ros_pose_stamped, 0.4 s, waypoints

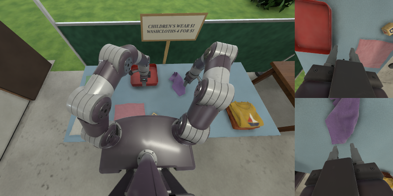R 459 -351 125, 1 0 -100, 54 -84 1, 40. L 447 7 183, 0 0 -100, -100 4 0, 40. Base. Camera 2 -3 847, 42 -1 -91, -3 -100 0
right_pose: {position: {x: 0.4594, y: -0.3509, z: 0.1248}, orientation: {x: 0.959, y: 0.282, z: 0.004, w: 0.003}}
right_gripper: {position: 0.0403}
left_pose: {position: {x: 0.4466, y: 0.0066, z: 0.1832}, orientation: {x: -0.692, y: 0.722, z: 0.000, w: 0.002}}
left_gripper: {position: 0.0396}
base: {forward: 0.0000, left: 0.0000, turn_left: 0.000}

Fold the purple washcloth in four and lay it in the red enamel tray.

right_pose: {position: {x: 0.4422, y: -0.3280, z: 0.0792}, orientation: {x: 0.861, y: 0.508, z: 0.006, w: 0.003}}
left_pose: {position: {x: 0.4468, y: 0.0065, z: 0.1831}, orientation: {x: -0.692, y: 0.722, z: 0.000, w: 0.002}}
base: {forward: -0.0001, left: -0.0002, turn_left: 0.000}
